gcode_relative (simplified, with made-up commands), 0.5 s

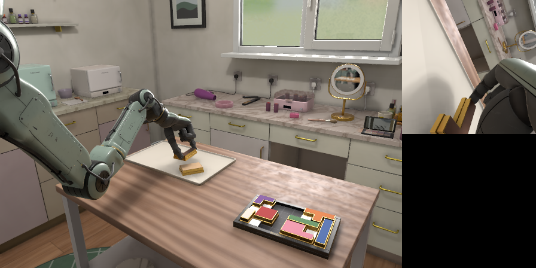R 727 -94 74, -5 -47 -88, 99 -13 1, 49, tips 19 10 149, 19 101 150, 8 55 75, -13 52 68. Base. Camera -239 -572 520, 87 37 -33, 39 -92 -3

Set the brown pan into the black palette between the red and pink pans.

G91 G1 X-66.0 Y-98.2 Z3.4 A0.1 B0.1 C-0.5 S34.2
